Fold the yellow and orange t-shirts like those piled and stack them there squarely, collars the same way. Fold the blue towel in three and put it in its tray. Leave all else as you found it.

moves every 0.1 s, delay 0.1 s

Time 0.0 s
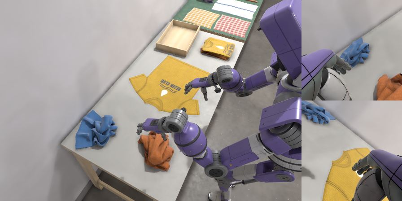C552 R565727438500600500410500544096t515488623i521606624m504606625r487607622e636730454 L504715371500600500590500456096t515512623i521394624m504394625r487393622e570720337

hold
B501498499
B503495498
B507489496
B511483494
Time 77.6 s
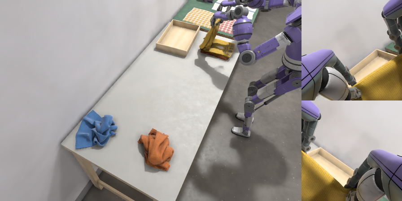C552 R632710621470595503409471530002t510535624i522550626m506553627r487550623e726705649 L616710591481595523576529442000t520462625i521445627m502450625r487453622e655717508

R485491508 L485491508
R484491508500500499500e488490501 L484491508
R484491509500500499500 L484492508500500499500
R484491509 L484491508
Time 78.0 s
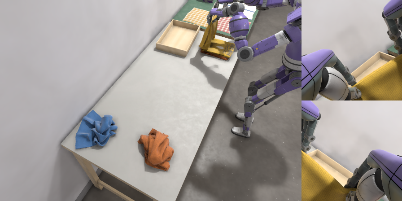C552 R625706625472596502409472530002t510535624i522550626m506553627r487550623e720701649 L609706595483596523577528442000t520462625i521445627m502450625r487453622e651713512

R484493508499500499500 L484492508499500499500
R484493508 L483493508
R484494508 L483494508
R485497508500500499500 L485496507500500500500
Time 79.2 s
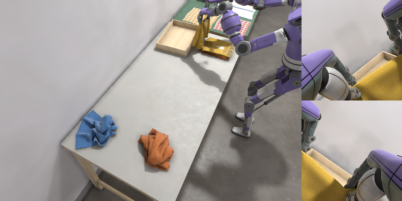C552 R612711632474596501408475530002t510535624i522550626m506553627r487550623e714701646 L597711602485596522577525441000t520462625i521445627m502450625r487453622e649710518

R501504500
hold
R500500500
hold
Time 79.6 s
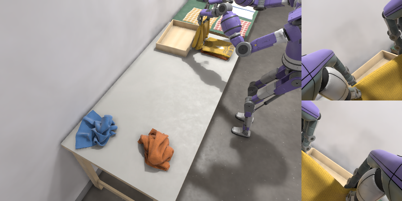C552 R613712632473596501408474531002t510535624i522550626m506553627r487550623e714701646 L597712601485596522577525442000t520462625i521445627m502450625r487453622e650710517

hold
hold
hold
hold
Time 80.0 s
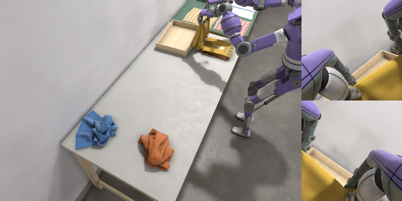C552 R613712632473596501408474531002t510535624i522550626m506553627r487550623e714701645 L597712601485596522577525442000t520462625i521445627m502450625r487453622e650710517

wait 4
R503500499 L502500498
R506500497 L505500497
R509500496 L509500495
R512500495 L512500493500500501500
R515500493500500501500 L515500492
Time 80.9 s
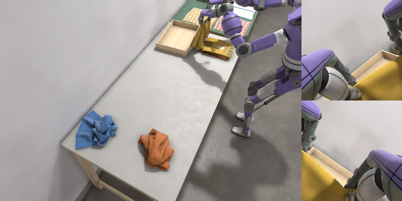C552 R615713630473596501408474531002t510535624i522550626m506553627r487550623e717702646 L600712600484596522577526442000t520462625i521445627m502450625r487453622e651712515

R516500492 L516500492
R517500492e511502506 L517500492
R517501492 L516501491500500500500
R516501492500500500500 L516501491500500501500
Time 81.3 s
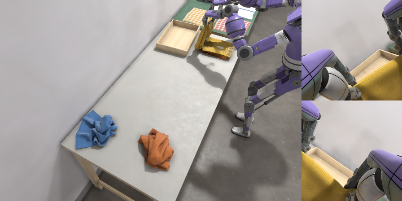C552 R623713626472596501409473530002t510535624i522550626m506553627r487550623e722704648 L607713596484596522577527442000t520462625i521445627m502450625r487453622e653716512

R516500492501500501500 L516501491
R517501491 L516502492
R517502491 L516502492501500501500e505505489
R516503492500500501500 L516502491
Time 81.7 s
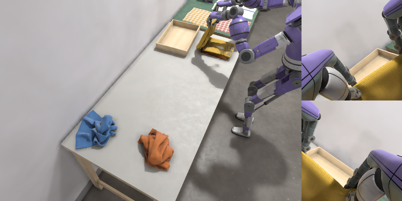C552 R630713623471596502409472530002t510535624i522550626m506553627r487550623e726706649 L613713593482596523576528442000t520462625i521445627m502450625r487453622e656719508

R516503492 L516503491
R516504492501500501500 L516504492500500501500
R516504492 L516504492
R516505492 L516506492500500501500
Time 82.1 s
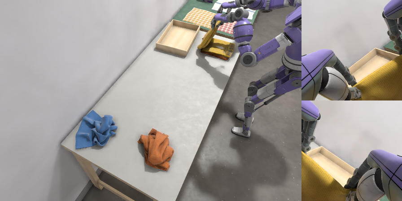C552 R636715619469595503410470530002t510535624i522550626m506553627r487550623e731708649 L620714589480595524576530442000t520462625i521445627m502450625r487453622e659722503

R516506492500500501500 L515506492
R516507492 L515506492501500501500
R515507492501500501500 L515507492
R515509492 L515509492
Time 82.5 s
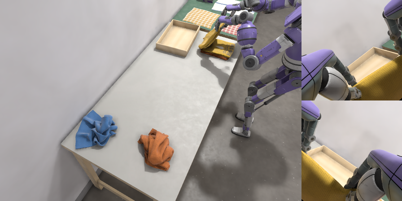C552 R643717616468595503410468530002t510535624i522550626m506553627r487550623e737710649 L627717586479595525576532443000t520462625i521445627m502450625r487453622e664725499

R515510493e514502501 L515510492500500501500
R514510493500500501500e514502501 L514510493
R514510493 L514511493501500501500
R513512493501500501500 L513512493
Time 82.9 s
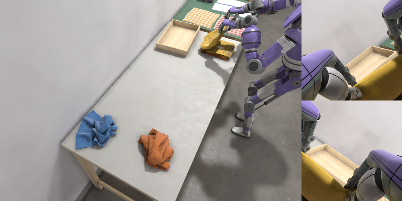C552 R649721612467594504410467530002t510535624i522550626m506553627r487550623e743712648 L633721582478594525575533443000t520462625i521445627m501450625r487453622e669728493

R512512494 L512511493500500501500
R512512494 L511512494500500501500
R512513494500500501500 L512513494500500501500
R511514494 L511514494501500501500
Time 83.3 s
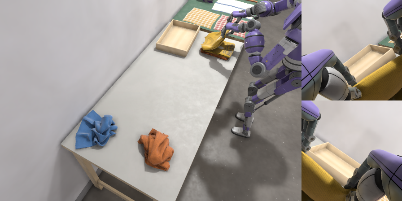C552 R654726610466594505411466529002t510535624i522550626m506553627r487550623e749714647 L639727579477594526575534443000t520462625i521445627m501450625r487453622e675730488

R511515494501500501500 L511515494501500501500
R511515495501500501500 L510515494500500501500
R510515496 L510515495500500501500
R509515496500500501500 L509515495
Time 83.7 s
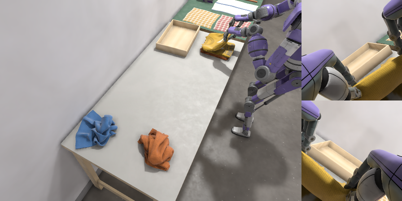C552 R659733607464593506411464529002t510535624i522550626m506553627r487550623e755716645 L643733577475593527574536443000t520462625i521445627m501450625r487453622e681731482

R509516496 L509515495501500501500e511500486
R509516496501500501500 L509517496501500502500
R509516496 L508517496
R508516496501500501500 L508516496
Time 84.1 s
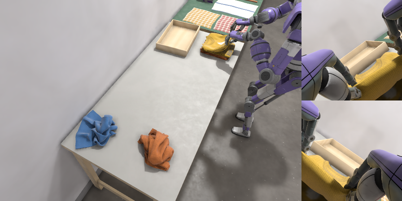C552 R663740605462592507412462529002t510535624i522550626m506553627r487550623e761718643 L647741575473592528573538444000t520462625i521445627m501450625r487453622e687731477

R508517496501500502500e512500497 L507516496501500501500
R507517496 L506517496
R506517497 L506517496500500501500
R506517497500500501500 L506517496500500501500
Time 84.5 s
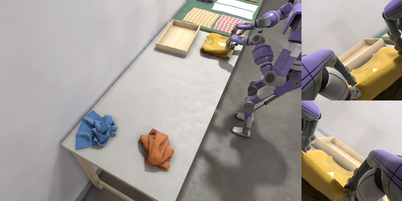C552 R666747603461592507413460528002t510535624i522550626m506553627r487550623e766718641 L650747573472592528573539444000t520462625i521445627m501450625r487453622e692731473

R506517498 L505517497501500501500
R505516498501500501500 L504517498501500501500
R504515498 L503515498
R502511499 L503511498500500501500
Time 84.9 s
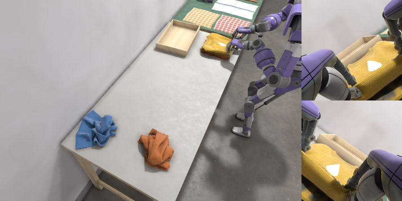C552 R668755602459591508413459528002t510535624i522550626m506554627r487550623e769720639 L652755572471591529572541444000t520462625i521445627m501450625r487453622e696731470

R502508500 L502507499
R501504500 L501504500
hold
hold
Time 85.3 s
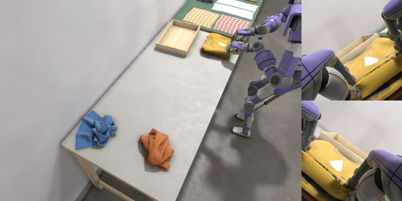C552 R669757602459591508413459528002t511535624i522550626m506554627r487550623e770720638 L653757572470591529572542444000t520462625i521445627m501450625r487453622e698731470

hold
R500500500500500501500t510542478i497476488m499486492r500499499 Lt501460477i498527486m503510494r500497500
Rt507521491i499495496m498500496r500509500 Lt498482491i500507496m502497498r500491501
Rt505493499i500517500m499512498r500519500 Lt496510499i500487499m501481500r499476501
Rt505482501i500524500m501517499r500522499 L500500499t495521500i500481500m502478501r498473501
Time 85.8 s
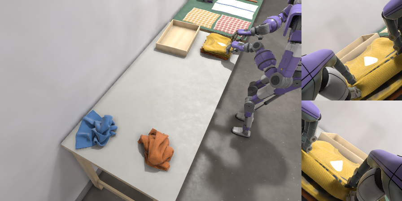C552 R669757602459591508414458528005t512537623i522556626m503559625r487559623e770720638 L653757572470591529572542444005t519461623i521440626m502442625r487443622e698731470

Rt504477501i499523498m502519499r501517499 Lt495525501i499480498m502478500r501482499
R500500500i499514499m501513500r501510499 L500500500t498517501i500488499m502489500r501491499
Rt500495500i500504500m500506500 Lt500505500i500497499m501497500
Rm500501500
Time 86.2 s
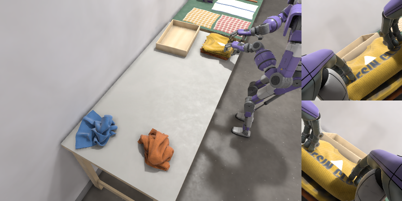C552 R669757602459591508414458528047t515516624i521578625m504577625r488577622e770720638 L653757572470591529572542444046t515484624i521423625m504423625r487423622e698731470

Rt499502500i500498500m500499500
L501499500t500499500i500501500
R501499499t500501500i500499500
R502499499 L502499499
R502499499
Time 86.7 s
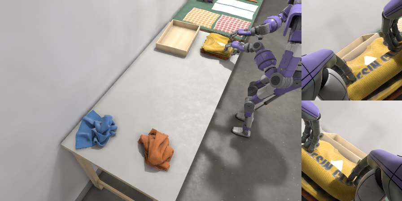C552 R669756602459591508414458528044t515517624i521576625m504576625r488577622e770720638 L653756572470591529572542444044t515483624i521424625m504424625r487423622e698731469

L501500499e497499498
R501499500 L501499500
R501499500 L501499500
R501499499
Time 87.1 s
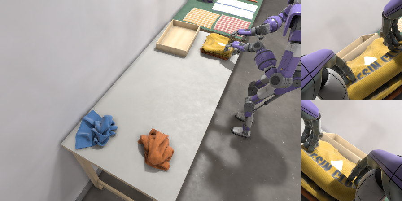C552 R670756602459591508414458528043t515518624i521576625m504576625r488577622e771720638 L654756572470591529572542444044t515483624i521424625m504424625r487423622e697731469

R501500499 L501500499
R502497499 L502497499
R503493498499500499500 L503493498500500499500
R504487498499500498500 L504487498499500498500
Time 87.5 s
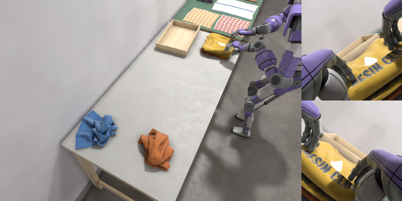C552 R670755601459591508413459528043t515518624i521576625m504576625r488577622e771719638 L655755571471591529572541444044t515483624i521424625m504424625r487423622e698730469

R505480498499500497500e495495508 L505480497498500497500
R504475498498500496500 L505475498498499497500
R502478499499500496500 L502474498498499497500
R500486500 L499480499498499497500
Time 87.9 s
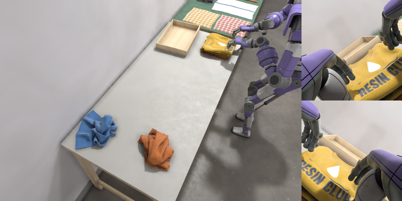C552 R672746600464593506411464529043t515518624i521576625m504576625r488577622e768718641 L656745570474593527574537444044t515483624i521424625m504424625r487423622e695731471

R499494500500501499500 L499490500
hold
R500500500500500500500
hold
hold
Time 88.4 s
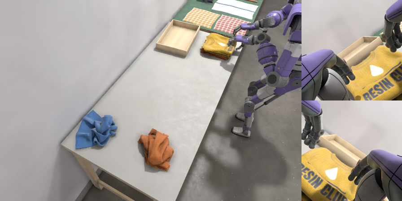C552 R672744600465593506411464529043t515518624i521576625m504576625r488577622e767718641 L656742570476594525575535444044t515483624i521424625m504424625r487423622e694732473

R496499502500500499500 L496499501499500500500
R491498504 L491498502498499499500
R485497508500500498500 L484496503498498499500
R481497511500501496500 L479495504497498499500e480499513
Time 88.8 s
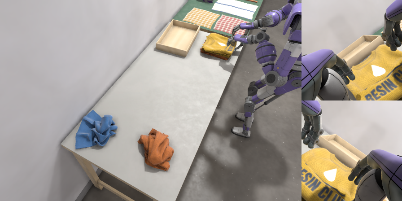C552 R669743602466594506411466529043t515518624i521576625m504576625r488577622e764719641 L652742570476594523576533444044t515483624i521424625m504424625r487423622e691732476

R478495513501501495500 L476493504496498498500
R475494514501500495500 L474493503496498498500
R474493514500500496500e472496506 L475492501496497498500
R475492515500501496500 L477492499496497498500
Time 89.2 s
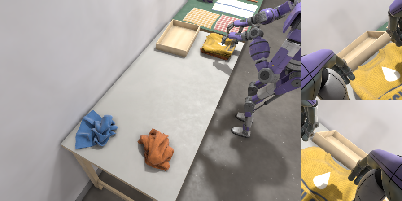C552 R657741609474596507409473530043t515518624i521576625m504576625r488577622e753718643 L641738571478596516579527445044t515483624i521424625m504424625r487423622e682731482

R476492515500502496500 L479492498497497498500
R476491515499503496500 L480492496497497497500
R476491516498504496500 L480492495498497496500
R477491517498504496500 L480492494498496496500
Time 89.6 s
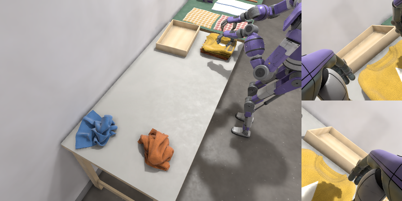C552 R648738615480598507408479534043t515518624i521576625m504576625r488577622e742716644 L633735570482598511582521448044t515483624i521424625m504424625r487423622e675730486

R478490518499503496500 L481492493498496496500
R478489518499503496500 L482492492497496496500
R478489519498504496500e477489503 L482492491497496496500
R479489518498504496500 L483492490498497497500
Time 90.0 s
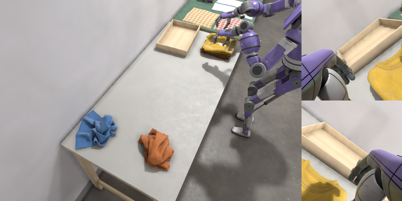C552 R638733624487599505409487540043t515518624i521576625m504576625r488577622e732713645 L624732566488599506587514453044t515483624i521424625m504424625r487423622e669727489

R481489518499503496500 L485492489498497497500
R484490515499503497500 L488494489498497497500
R488492512 L491495491499498498500
R492495508500501499500 L495496494499498498500
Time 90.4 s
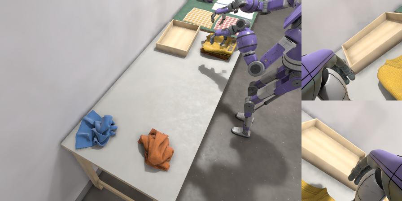C552 R632729630491600503410491543043t515518624i521576625m504576625r488577622e724709645 L620729562491600504589510455044t515483624i521424625m504424625r487423622e666725489

R496497504500501499500
hold
R500501500
hold
hold
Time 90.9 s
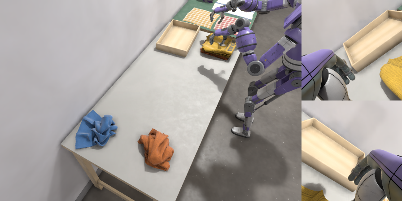C552 R631729631492600504411492544043t515518624i521576625m504576625r488577622e723709645 L619729561492600503589508456044t515483624i521424625m504424625r487423622e665725490

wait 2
B500501500
B500503500
L499500499 B500505500
B500506500
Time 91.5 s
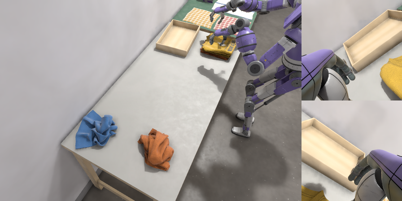C552 R631729630492600504411492544043t515518624i521576625m504576625r488577622e723709644 L619729560492600503589508456044t515483624i521424625m504424625r487423622e664725489

B500508500
B499509500
B499510500
B499512500
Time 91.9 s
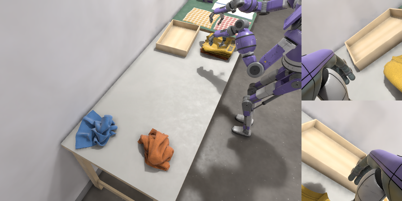C552 R629729626492600504411492544043t515518624i521576625m504576625r488577622e721709641 L617729557492600503589508456044t515483624i521424625m504424625r487423622e663724485

B500514500
B500515500
B499516500
B499518500
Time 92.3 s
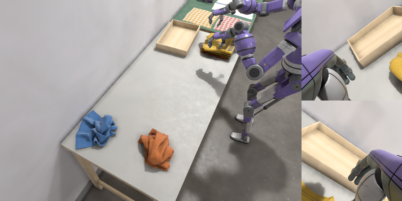C552 R627729620492600503411492544043t515518624i521576625m504576625r488577622e718709635 L614729551492600503589508456044t515483624i521424625m504424625r487423622e660724479

B499519500
B499520500
R499500500 B499521500
B499523500
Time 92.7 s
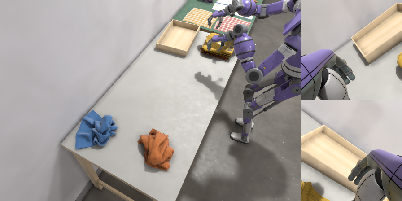C552 R623729612492600504411492544043t515518624i521576625m504576625r488577622e715709627 L611729543492600503589508456044t515483624i521424625m504424625r487423622e657724471

B499525500
B499526500
B499527500
B499528500
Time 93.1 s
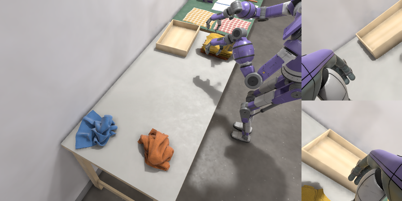C552 R619729602492600504411492544043t515518624i521576625m504576625r488577622e710709616 L607729533492600503589508456044t515483624i521424625m504424625r487423622e652724461

B499529500
B498530501
B498531501
B499532500
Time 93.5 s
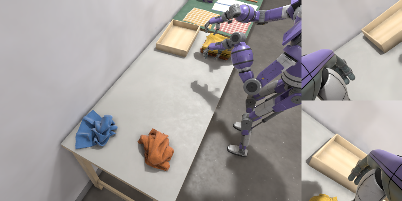C552 R613729590492600504411492544043t515518624i521576625m504576625r488577622e705709604 L601729520492600503590508456044t515483624i521424625m504424625r487423622e647724449

B499533500
B498534500
B498535500
B498537500
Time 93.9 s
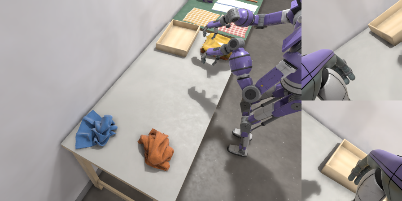C552 R607729577492600503411492544043t515518624i521576625m504576625r488577622e699709591 L596729507492600503590508456044t515483624i521424625m504424625r487423622e641724436

B499537500
B499537500
B498538500
B498538500
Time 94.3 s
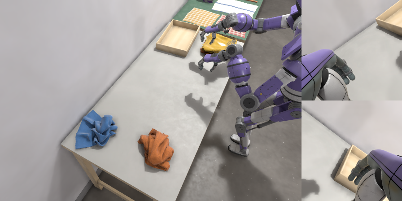C552 R601729562492600504411492544043t515518624i521576625m504576625r488577622e693709576 L589729492492600503590508456044t515483624i521424625m504424625r487423622e635724421

B498539500
B498540500
B498539500
B498541500
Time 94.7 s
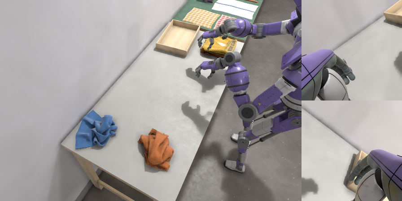C552 R594729546492600503411492544043t515518624i521576625m504576625r488577622e686709560 L582729477492600503590508456044t515483624i521424625m504424625r487423622e628724405

B499540500
B499541500
B498541500
B498541500
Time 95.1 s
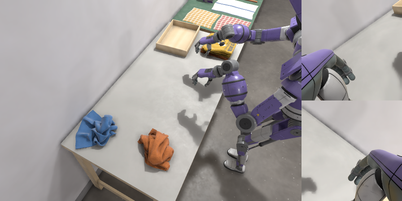C552 R586729528492600503411492544043t515518624i521576625m504576625r488577622e678709544 L574729458492600503590508456044t515483624i521424625m504424625r487423622e621724389

B498541500
B498541500
B498542500
B498542501
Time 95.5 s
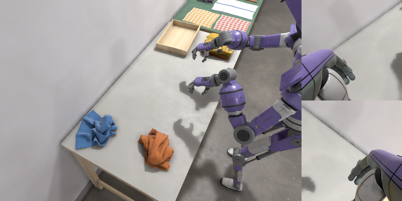C552 R580729513492600504411492544043t515518624i521576625m504576625r488577622e671709528 L568729444492600503590508456044t515483624i521424625m504424625r487423622e614724372

B498542501
B498541500
B498541500
B498540500
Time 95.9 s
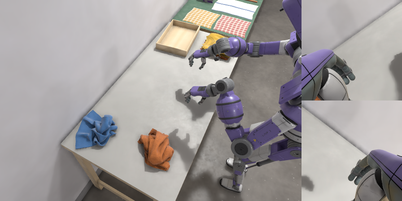C552 R572729497492600504411492544043t515518624i521576625m504576625r488577622e664709511 L560729427492600503590508456044t515483624i521424625m504424625r487423622e606724356

B498540500
B498540500
B499539500
B499539500
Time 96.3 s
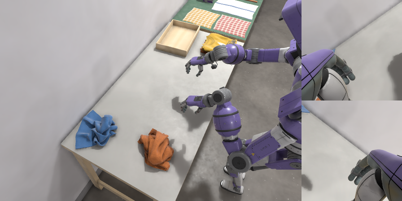C552 R565729481492600504411491544043t515518624i521576625m504576625r488577622e657709495 L554729411492600503590508456044t515483624i521424625m504424625r487423622e599724340

B498538500
B498538500
B498537500
B498536500
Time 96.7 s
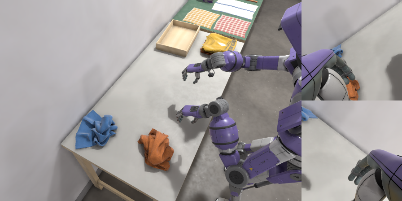C552 R558729464492600504411492544043t515518624i521576625m504576625r488577622e651709480 L546729394492600503590508456044t515483624i521424625m504424625r487423622e593724325

B498536500
B499535500
B499533500
B499532500
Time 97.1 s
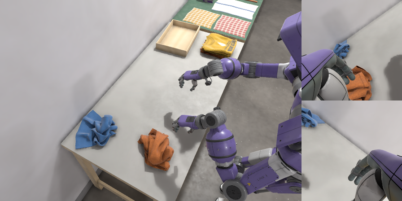C552 R553729452492600504410492544043t515518624i521576625m504576625r488577622e644709467 L541729382492600503590508456044t515483624i521424625m504424625r487423622e587724311

B498532500
B498531500
B499530500
B499528500
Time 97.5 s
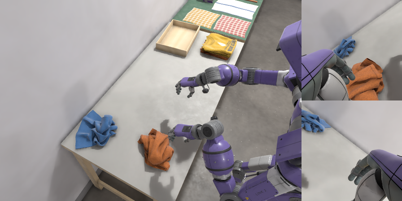C552 R547729439492600504411491544043t515518624i521576625m504576625r488577622e639709454 L536729370492600503590508456044t515483624i521424625m504424625r487423622e581724298

B499527501
B499526500
B499525500
B499524500
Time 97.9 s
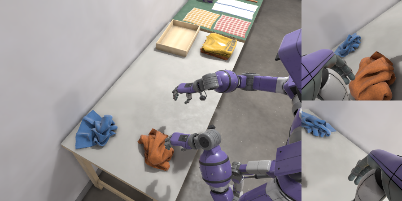C552 R543729429492600504410492544043t515518624i521576625m504576625r488577622e634709444 L531729359492600503590508456044t515483624i521424625m504424625r487423622e577724288

B499523500
B499522500
B499520500
B499518500
